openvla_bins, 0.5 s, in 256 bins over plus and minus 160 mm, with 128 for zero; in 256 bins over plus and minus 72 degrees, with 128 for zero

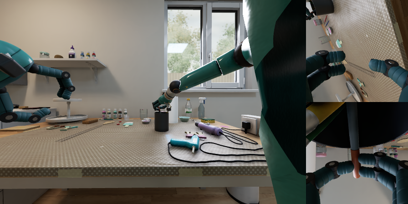R 37 46 719, -37 54 76, -90 -1 -43, 6, tips 0 -13 129, 12 10 131, -12 10 131. L -236 8 255, 20 59 78, -41 77 -48, 34, tips 0 26 130, 12 -25 130, -12 -25 130. Camera 192, 0 -100 -1

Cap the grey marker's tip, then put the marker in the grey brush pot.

128 130 127 128 128 128 0 128 128 128 128 129 129 128 129 128 128 128 128 128 128 128 69 128 128 128 128 128 128 128 128 128
